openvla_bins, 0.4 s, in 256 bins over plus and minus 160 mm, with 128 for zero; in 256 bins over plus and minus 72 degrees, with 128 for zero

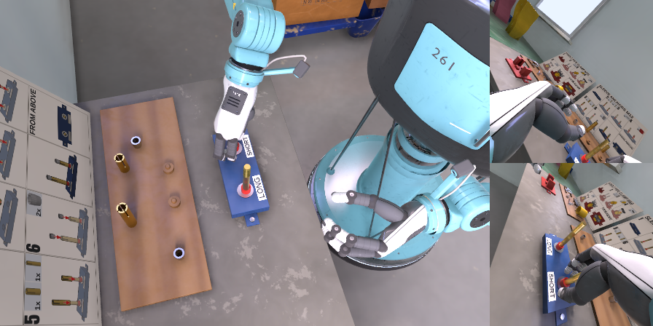R -20 -36 781, -4 44 90, -44 80 -41, 29, tips 15 25 124, 24 69 126, 7 68 126. L 139 75 636, -93 -35 15, 38 -82 43, 31, tips 15 -23 124, 21 -70 125, 4 -70 125. Base. Camera 720, 3 -45 -89

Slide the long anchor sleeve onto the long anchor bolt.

128 122 116 128 128 128 77 128 128 128 128 127 128 128 128 128 128 128 128 128 128 128 84 128 128 128 128 128 128 128 128 128 128 128 128
